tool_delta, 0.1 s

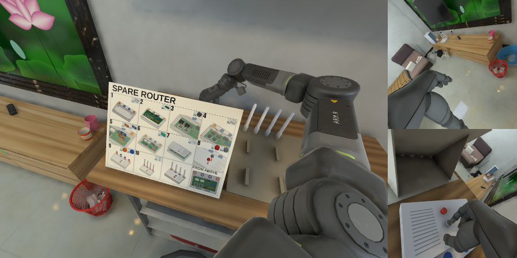R 90 452 556, 0 100 0, -99 0 -13, 15, tips 15 27 125, 14 71 127, 6 43 74, -10 41 65, -21 39 60. L -482 202 -155, 0 100 0, 76 0 -65, 96, tips 15 12 123, 21 -106 124, 4 -106 125, -13 -107 122, -28 -104 102. Base. Head -39 40. Camera 529, 5 71 71, 100 -7 0

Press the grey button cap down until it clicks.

R500500500500500500498t500500500i501497499m500500499r500499501l500500499 L499500500500500500500 B500500500
